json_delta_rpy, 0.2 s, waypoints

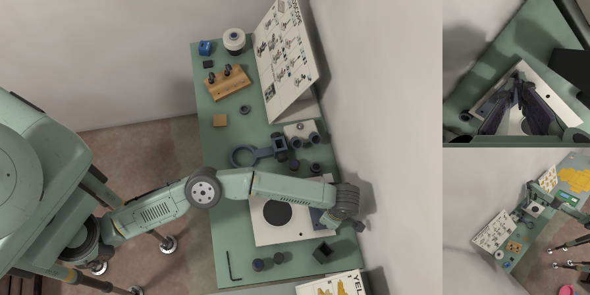R 750 443 56, -4 1 -100, -9 -100 0, 4. Base. Camera 735 72 1295, -30 30 -90, 84 54 -10

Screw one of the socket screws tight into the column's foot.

{"arm": {"position": {"x": -0.5, "y": 0.9, "z": -4.0}, "grip": 0.01}, "base": {"forward": -0.1, "left": -0.1, "turn_left": 0.0}}
